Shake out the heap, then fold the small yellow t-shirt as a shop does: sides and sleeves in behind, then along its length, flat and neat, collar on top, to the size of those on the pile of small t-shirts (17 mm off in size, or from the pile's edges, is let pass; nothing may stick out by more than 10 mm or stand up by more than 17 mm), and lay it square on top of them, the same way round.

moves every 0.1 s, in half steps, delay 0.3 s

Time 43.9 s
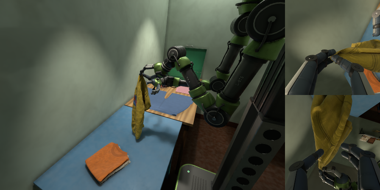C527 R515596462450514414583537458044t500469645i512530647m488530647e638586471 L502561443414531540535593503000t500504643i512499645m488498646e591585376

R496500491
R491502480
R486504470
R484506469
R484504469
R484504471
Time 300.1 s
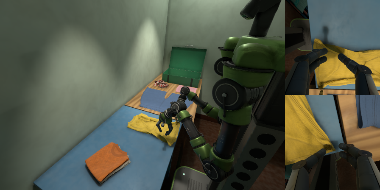C527 R580670480501600500559500581032t500475645i512524647m488524646e655640444 L541661428500600500411500547027t500523646i512479646m488479646e593643350

R498512499500490502500 L426494508
R498512499500490500500 L427494512
R498514499500492500500 L426496517
R498514499 L424498519
R500514498500496500500 L423498524
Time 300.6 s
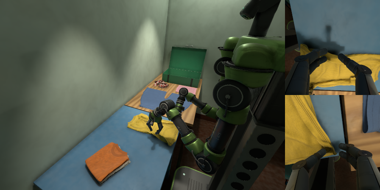C527 R579673480500600500552500585032t500475645i512524647m488524646e655641446 L524660429501600500412500547027t500523646i512479646m488479646e588644360

R500514498500496500500 L423498524
R501516498500496500500 L424498525
R501516498500496500500 L422498528
R501516498500496502500 L422498534
R502514500500496502500 L426498533
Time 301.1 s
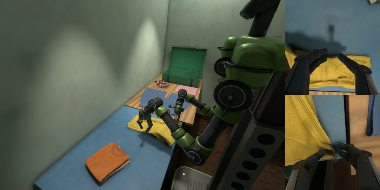C527 R578676480500600500549500587032t500475645i512524647m488524646e654641446 L507659434501600500411501547027t500523646i512479646m488479646e578643370

R502510500 L448498523
hold
hold
hold
hold
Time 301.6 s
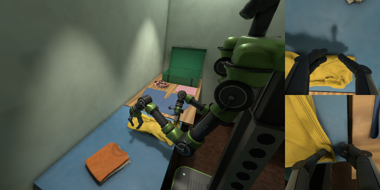C527 R578680480500600500546500589032t500475645i512524647m488524646e655641446 L491659440500600500411501547027t500523646i512479646m488479646e566639380

hold
hold
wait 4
R502502500
R502504500
R502506500
